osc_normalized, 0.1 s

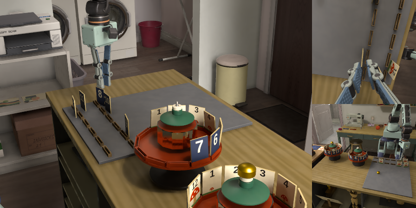R 478 127 116, -1 -2 -100, -90 -43 2, 16. Base. Camera 119 -1088 582, 37 84 -40, 91 -42 -3

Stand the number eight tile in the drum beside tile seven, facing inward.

[0.002, 0.087, -0.024, 0.002, 0.000, -0.054, 0.77, 0.000, 0.000, 0.000]
